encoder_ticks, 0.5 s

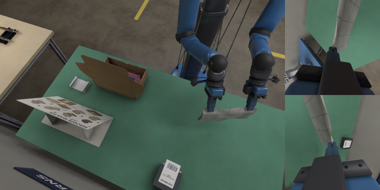R joints -15 0 121 -9 -86 -76, 526 -131 1049, 58 -1 -81, 81 -2 58, 2. L joints -27 4 115 -15 -87 -68, 528 53 1048, 58 -1 -81, -81 2 -58, 2. Torso joints 802. Base. Camera 816 -421 1850, -43 -4 -90, 3 100 -5
1874,2044,3419,1942,1072,1187,2,1743,2093,3361,1879,1062,1276,2,802,0,0,2048

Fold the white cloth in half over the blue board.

1878,2042,3424,1943,1078,1176,0,1739,2094,3363,1875,1058,1286,0,802,0,0,2048
